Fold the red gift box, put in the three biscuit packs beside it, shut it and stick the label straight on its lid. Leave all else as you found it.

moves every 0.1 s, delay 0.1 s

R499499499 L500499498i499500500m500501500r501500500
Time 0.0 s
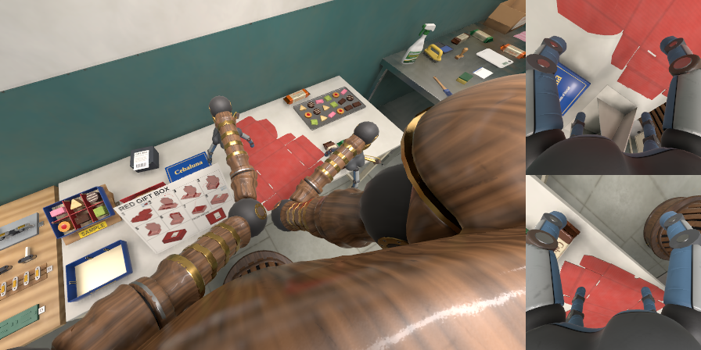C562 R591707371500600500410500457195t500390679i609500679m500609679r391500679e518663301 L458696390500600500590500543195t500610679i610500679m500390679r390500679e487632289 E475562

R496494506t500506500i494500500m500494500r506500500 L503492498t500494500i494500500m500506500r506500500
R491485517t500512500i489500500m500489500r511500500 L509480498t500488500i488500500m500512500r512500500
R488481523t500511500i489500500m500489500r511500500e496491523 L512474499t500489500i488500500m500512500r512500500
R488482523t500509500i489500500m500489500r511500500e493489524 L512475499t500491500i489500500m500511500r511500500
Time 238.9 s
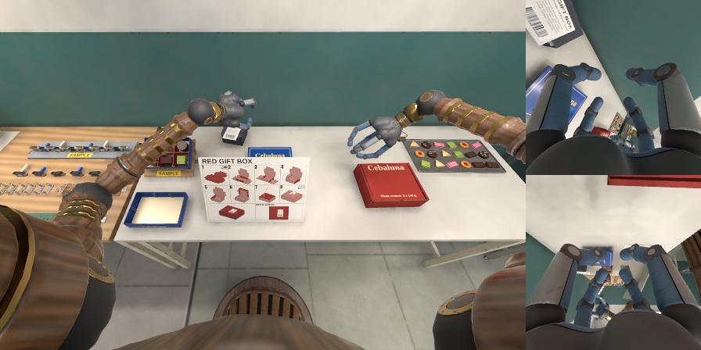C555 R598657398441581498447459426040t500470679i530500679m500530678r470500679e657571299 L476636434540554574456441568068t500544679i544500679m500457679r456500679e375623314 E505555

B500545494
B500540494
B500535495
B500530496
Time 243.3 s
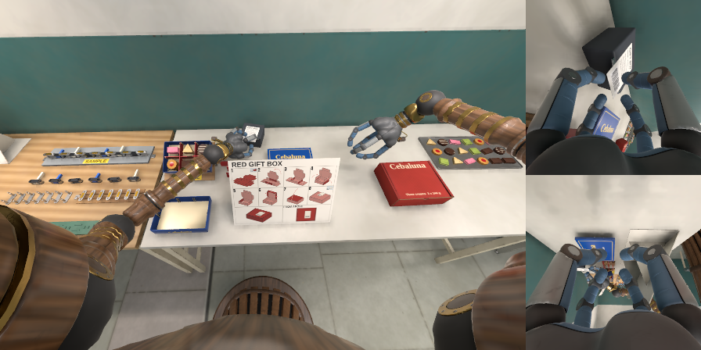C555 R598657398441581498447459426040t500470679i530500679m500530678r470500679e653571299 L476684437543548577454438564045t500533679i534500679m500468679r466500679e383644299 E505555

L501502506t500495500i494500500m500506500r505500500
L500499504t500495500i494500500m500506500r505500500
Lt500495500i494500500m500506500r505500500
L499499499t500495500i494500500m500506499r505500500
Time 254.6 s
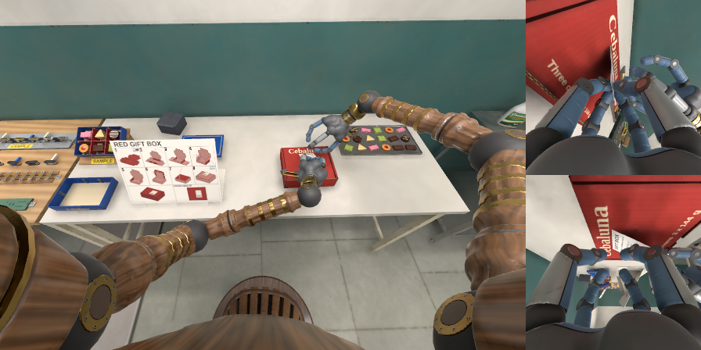C555 R556670416442581499446460426040t500470679i530500679m500530678r470500679e631580323 L553676394524545586436441549001t500511677i512500678m500491677r488501677e438660301 E505555

R482513489500500501500e496508501 L499507498489500500500r507499496
R486516489 L499503499490500500500r506499496
R492514492 L499500499r507499496
R497511493 Lr506499496
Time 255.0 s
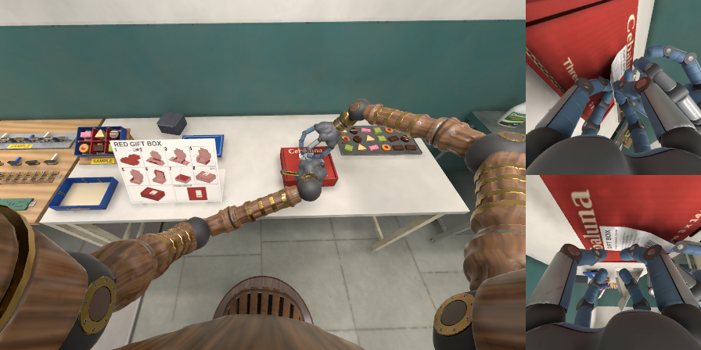C555 R548676412441581499446459426040t500470679i530500679m500530678r470500679e630582323 L553680393524557578436449557001t500511677i512500678m500491677r488501677e439658304 E505555

R500509496 Lr506499497
R499508498 Lm501507496
R498507499 L499499499r507499496
R498507498
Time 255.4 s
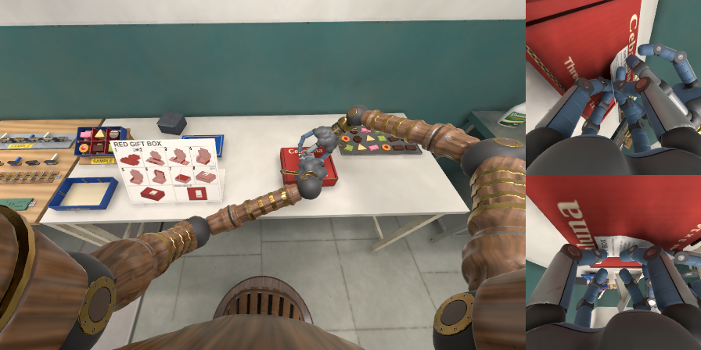C555 R548680411441580499446459426039t500472678i528501678m500530678r470500679e630585322 L553680393524558578436450558001t500511677i512500678m500491677r488501677e439658304 E505555

R498507498t500497501i504498501 Lt500495497i489500493m501509494r508499495
Rt500495502i505497502 Lt500494497i487500493m501511494r510499495
Rt500494503i506496503 Li487500492m500511493r511499494
Rt500493503i507496503
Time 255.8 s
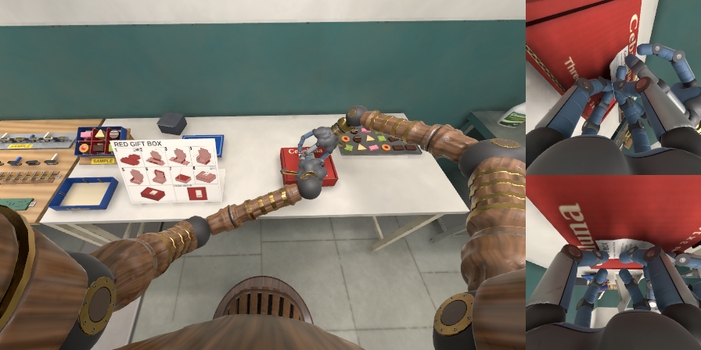C555 R548681411441581499446460426036t500475676i526502677m500530678r470500679e630586323 L553681393524558578436450558001t500511677i512500678m500491677r488501676e439658304 E505555

Rt500492504i508495504 Lt500506502i505500501m500492502r494499502
Rt500491504i509495504 L499498499t500512502i511500501m500486502r489499502
L499497499m500484502
Rt500490505i510494504 L500497498i508501500m499485502r493499501
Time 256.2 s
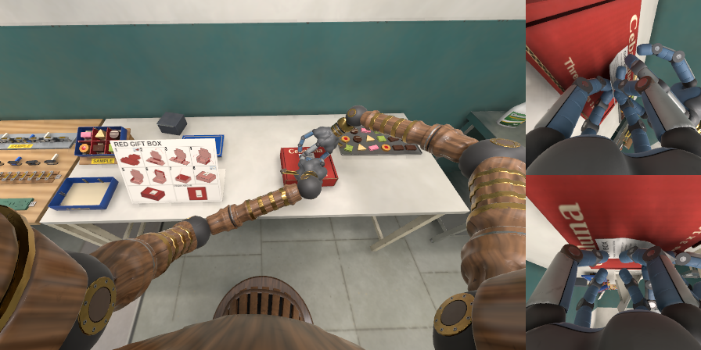C555 R548681411441581499446460426036t500474677i526502677m500530678r470500679e630586323 L553680393524558578435450558009t500516678i516499678m501488677r484501678e439658304 E505555

Rt500489505i511494504 L501497496i504502500m497487502
Rt500488505i512495505 L501496493i503502500m496490502
Ri512495505 L501496491m495493502
Rt500487505i513495505 L502496487i499500500
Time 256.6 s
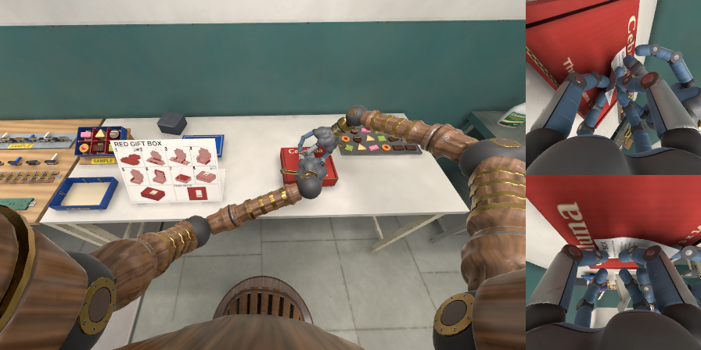C555 R548681411441581499446459426036t500474677i526500677m500530678r470500679e630586323 L553680393523558578435449557029t500523679i524500679m503474679r478500679e439658305 E505555

Rt500486505i514495505 L502496482499501499500m494497501
Rt500485506i514495505 L502495478m494499500
Rt500484506 L501493475m495501499
Rt500485506 L498487470498501499500i499500500
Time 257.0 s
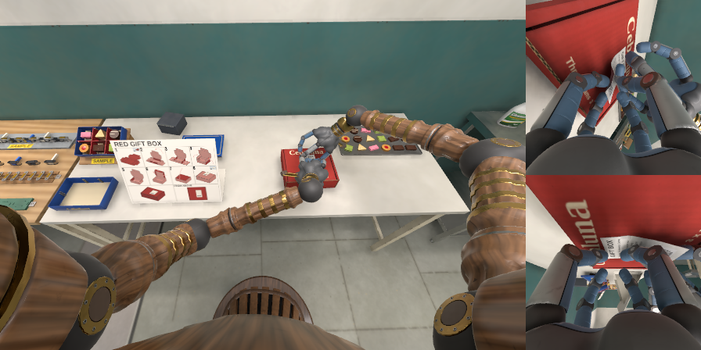C555 R548680410441581498446459426037t500473677i530502679m500530678r470500679e630586323 L553678389523558578435450557031t500523679i524500679m501472681r477500679e440659302 E505555

Rt500485506i510491504 L490482472496501499500m497502499
Rt500485506i509490504 L480482478496504500500m497502499
Rt500484506 L471484488497507500500m501503499
Ri508491503 L469488494498507500500m503503499e479510474
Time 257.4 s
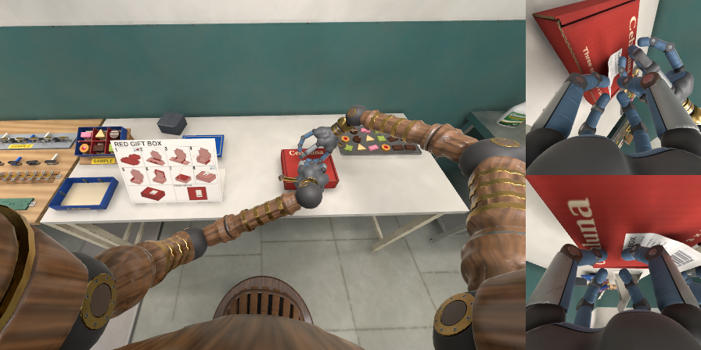C555 R548680411441581499446459426039t500472678i532502679m500530678r470500679e629586323 L549672378526561575437452561029t500523679i523500679m497474679r477500679e436663296 E505555

Ri508491503 L470490497499506500500e483508475
Ri508490503 L472490497499506500500
Ri507490503 L472490497499506500500m501501500e472498497
Rt500484505 L468492499498507500500e455487517
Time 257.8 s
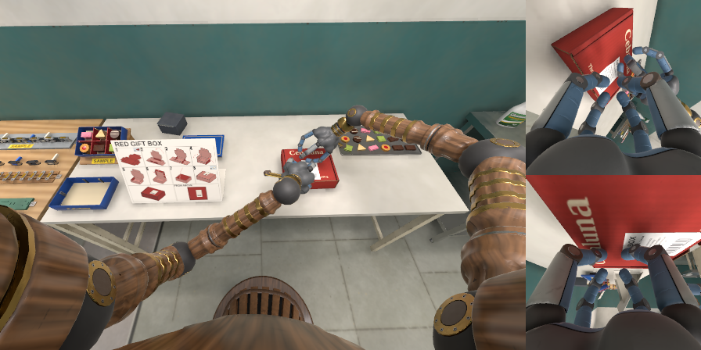C555 R548680411441581499446459426039t500471679i532502680m500530678r470500679e630586324 L537667376534562571443453568027t500523679i523500679m499477679r477500679e428667285 E505555

L463493501498507501500e446481522
Ri506489502 L461494501498507501500e449482513
L457493500497509501500e447481504
L450492501497510501500e440476501
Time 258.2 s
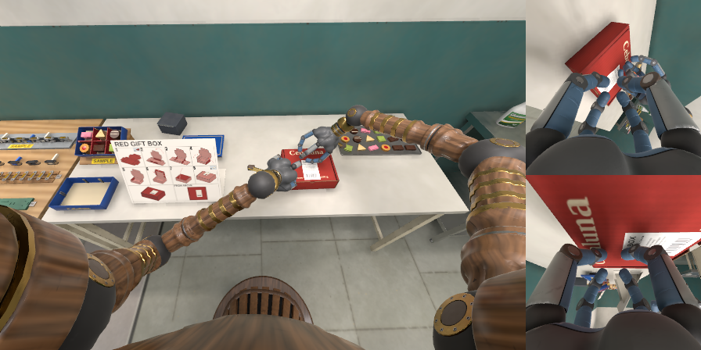C555 R548680411441581499446459426039t500471679i531501680m500530678r470500679e630586323 L522664376541563566451454574026t500523679i523500679m500477679r477500679e407660290 E505555

Rt500485504i506490502 L451493502497510500500e441473499
Ri506490502 L460495502497508500500e453475498
L474496501498505501500e470482500
Rt500487505 L489498500
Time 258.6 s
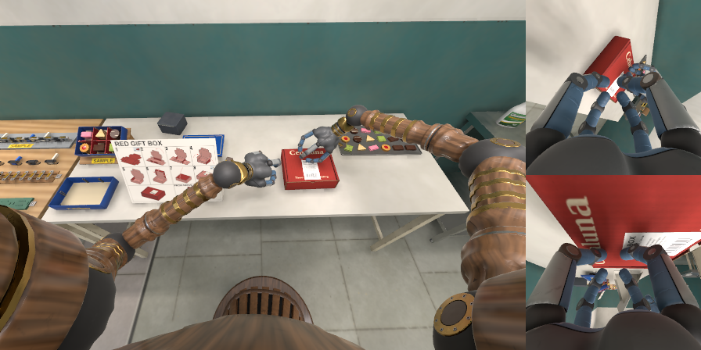C555 R548680411441581499446459426040t500470678i530499679m500530678r470500679e630586324 L503661376549565558461456581026t500523679i523500679m500477679r477500679e383650288 E505555

hold
Ri506491503
hold
Rt500487506
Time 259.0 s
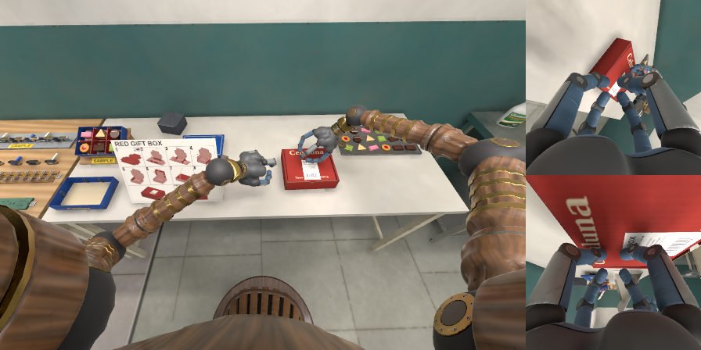C555 R548680411441581499446459426040t500470678i530499679m500530678r470500679e630586324 L500660376550566557463457582026t500523679i523500679m500477679r477500679e380648288 E505555

Rt500488506
Ri507492503 L500500501
hold
L500500501
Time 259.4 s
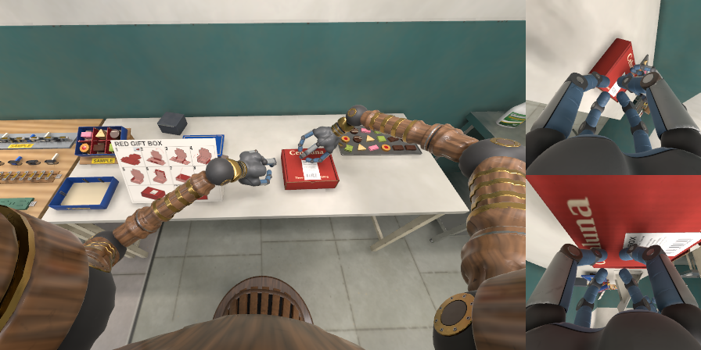C555 R548680411441581499446460426039t500471678i529499679m500530678r470500679e630586323 L501660376549566556463457582026t500523679i523500679m500477679r477500679e380648288 E505555

hold
hold
R497497498t500485504i510492502m500502500r498500500e498497503
R495487497500500498500t500478504i517493501m500508500r492500500e501486503
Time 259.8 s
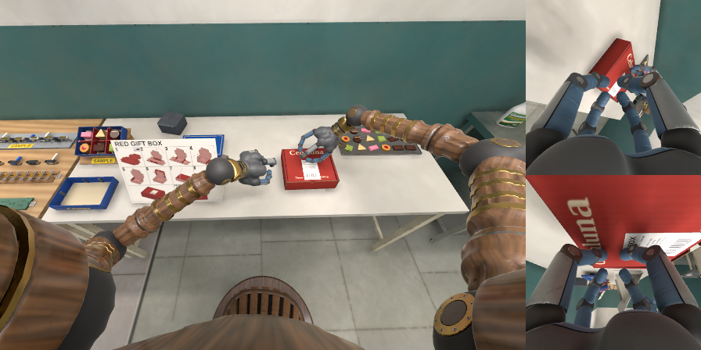C555 R548680411441581499446460426040t500471679i529498679m500530678r470500679e630586323 L501660376549566556463457582026t500523679i523500679m500477679r477500679e380648288 E505555

R497487492501500490500t500478502i519496500m500510500r490500500e501468506
R501491484501500480500t500490499i507505499e494449514
R504496479501500474500t500506497i498507498e483440520 Le501499500
R505501478501500472500t500511497i494507499e471443525 Le501500502
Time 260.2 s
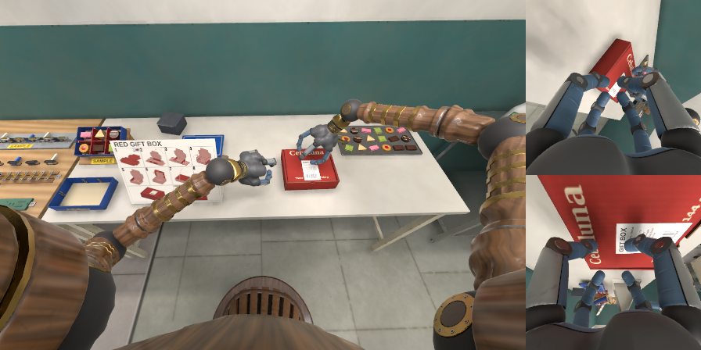C555 R548677406459591500438472426071t500449681i546495680m500539678r461500679e630571325 L500660375549566556463457583026t500523679i523500679m500477679r477500679e380648287 E505555

R505506480501500473500t500510498e462451526
R506509483501499476500e463471523
R504509489500499483500e477495514
R503509494500500491500i499500500e488508508
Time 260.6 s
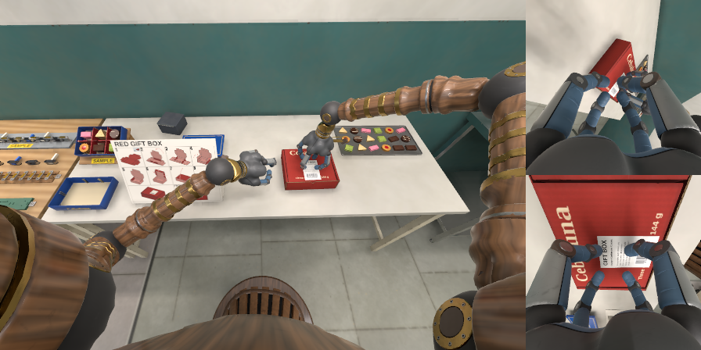C555 R553680398495600502433498426060t500460679i541500679m500540679r460500679e618550335 L501660375549566556463457582026t500523679i523500679m500477679r477500679e380648287 E505555

R502510497e493510505
R501510498e495511504
R500506499e498509502
R500504498
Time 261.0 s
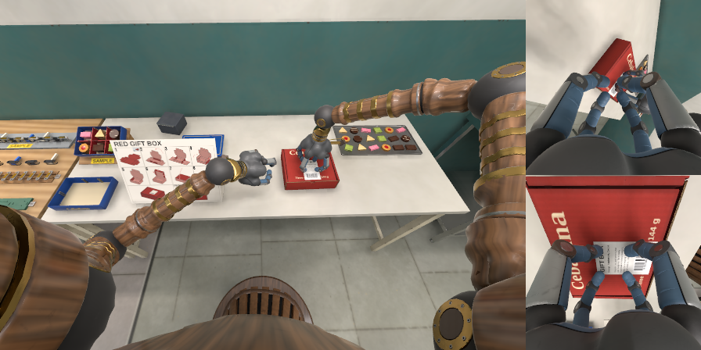C555 R553683398500600502433502426060t500461679i540500679m500540678r460500679e615552337 L501660375549566556463457582026t500523679i523500679m500477679r477500679e380648288 E505555

R500497499
R500491498
R500490492
R500495486
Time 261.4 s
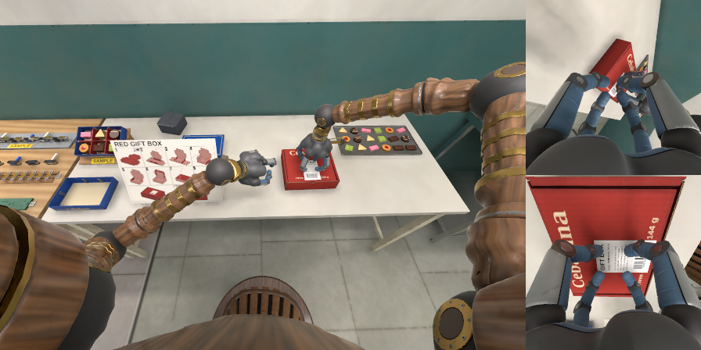C555 R553681397500600502433501426060t500460679i540500679m500540678r460500679e615551336 L501661375549566556463457583026t500523679i523500679m500477679r477500679e380648287 E505555

R500501487
R500505491
R500509496e496506503
R500510499
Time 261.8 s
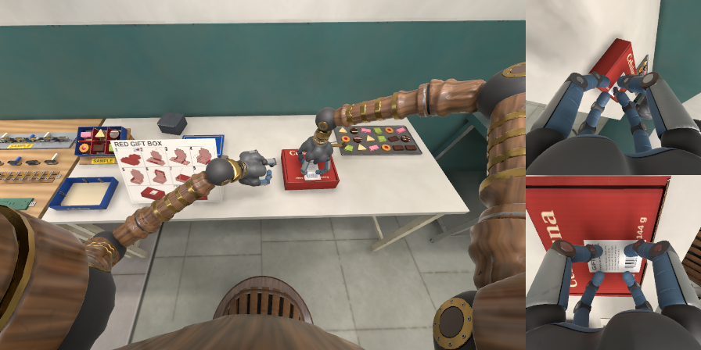C555 R553682393500600502433501426060t500460679i540500679m500540678r460500679e617550335 L501660376549566557463457582026t500523679i523500679m500477679r477500679e380648287 E505555

R500506499
R500503499
R500497499
R500491498m500500501
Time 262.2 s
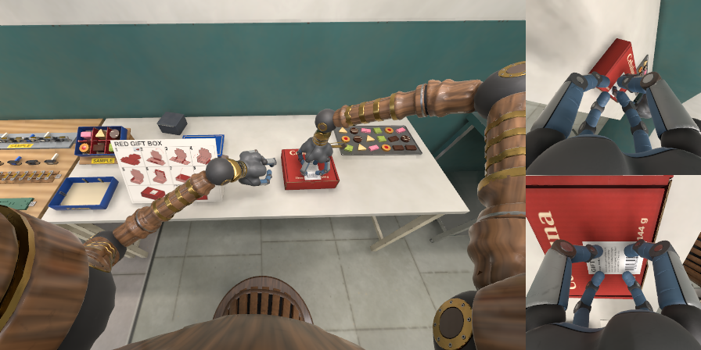C555 R554683393500600502433502426060t500461679i540500679m500540678r460500679e617550336 L501660376549566556463457582026t500523679i523500679m500477679r477500679e380648288 E505555

R500490493
R500494487
R500501486
R501506491
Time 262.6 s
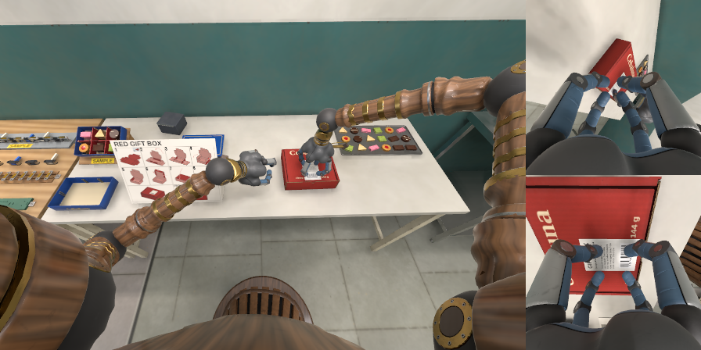C555 R553680389500600502433502426060t500460679i540500679m500540679r460500679e618548334 L501660375549566556463457582026t500523679i523500679m500477679r477500679e380648287 E505555

R501509495e497507503
R500510498e495507504
R499506499
R500504499
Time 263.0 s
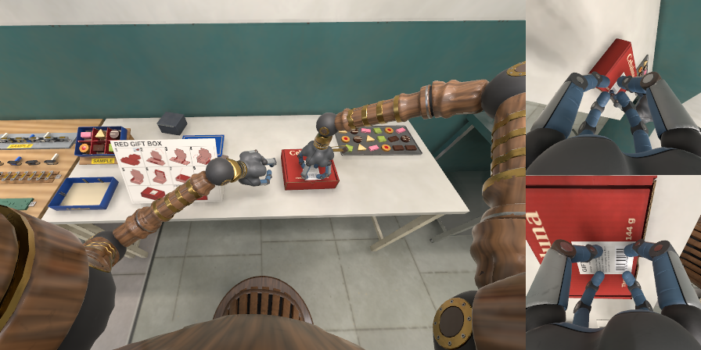C555 R554683388500600502433501426060t500460679i540499679m500540679r460500679e618549334 L501660376549566556463457582026t500523679i523500679m500477679r477500679e380648288 E505555

R500497499i500501500
R501489500
R507478501500500502500
R516471501500501503500e519486485
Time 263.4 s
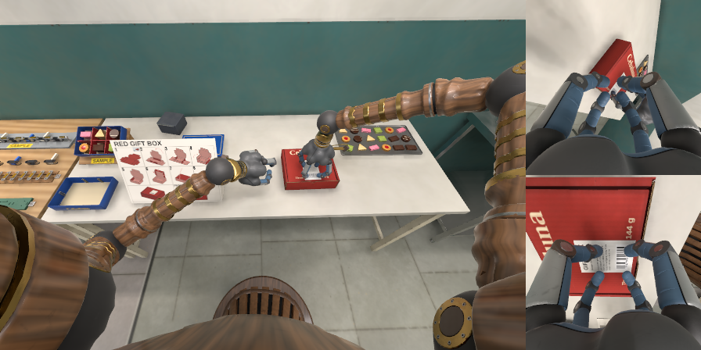C555 R554680388499600502433501426060t500460679i540500679m500540679r460500679e619548333 L501660375549566556463457583026t500523679i523500679m500477679r477500679e380648287 E505555

R531471502499503505500e526488479
R543475505499504507500e533495473
R552481507498506507500e535502470
R554486507498508506500e531507472
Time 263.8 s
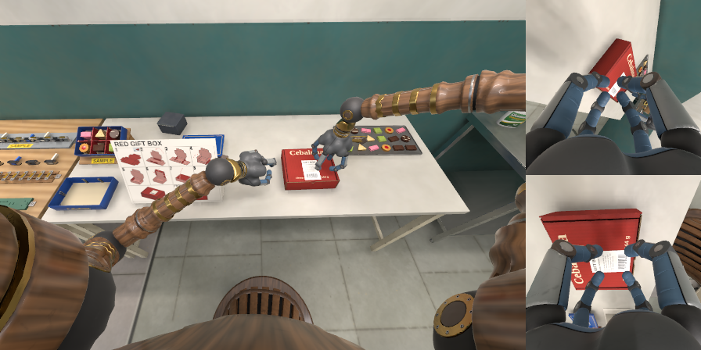C555 R569669390491600501430495429060t500460679i540500679m500540679r460500679e631542324 L501660375550566557463457582026t500523679i523500679m500477679r477500679e380648287 E505555

R554489507498508506500e528512474
R554489507498508506500e525513475
R553490507498508506500e520514479
R552491505498507506500e516515483
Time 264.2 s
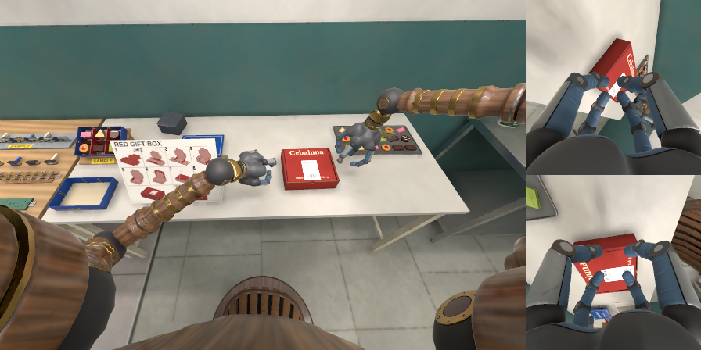C555 R592664394482598499422485439060t500460679i540500679m500540679r460500679e644545311 L500660375549566556463457582026t500523679i523500679m500477679r477500679e380648287 E505555

R542492505498506504500e511512487
R529495503499505503500e506511494
R513497501
R503498500
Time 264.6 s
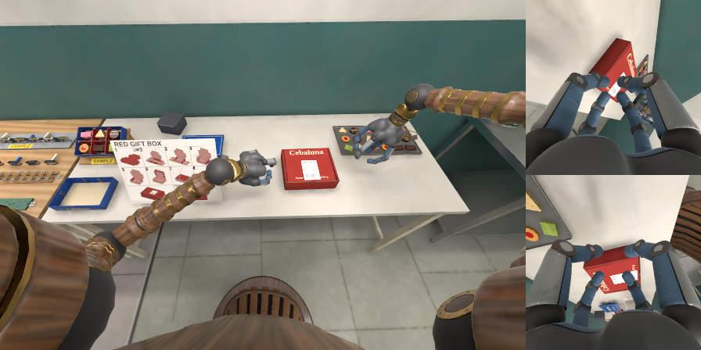C555 R609661396475597499419478446060t500460679i540500679m500540679r460500679e649550304 L500660376549566556463457582026t500523679i523500679m500477679r477500679e379648287 E505555

hold
hold
hold
hold
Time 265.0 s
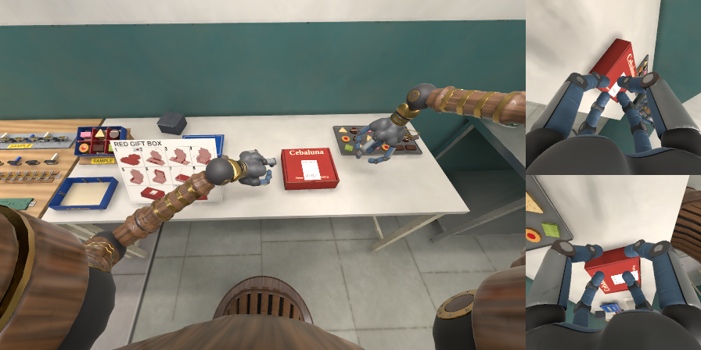C555 R609661396475597499419479446060t500460679i540500679m500540679r460500679e650550304 L500660376549566556463457582026t500523679i523500679m500477679r477500679e380648287 E505555

hold
hold
hold
hold
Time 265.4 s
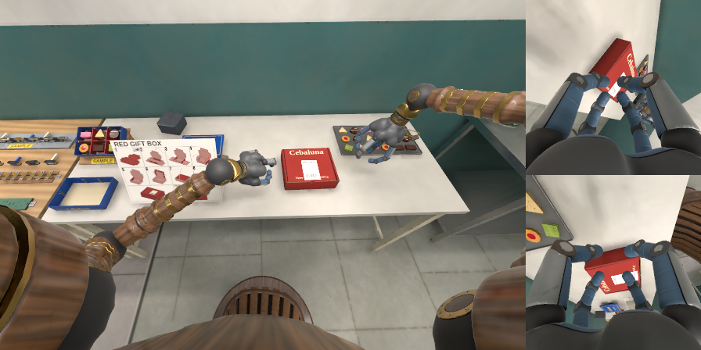C555 R609661396476597499419479446060t500460679i540500679m500540679r460500679e650550304 L500660376549566556463457582026t500523679i523500679m500477679r477500679e380648287 E505555

hold
hold
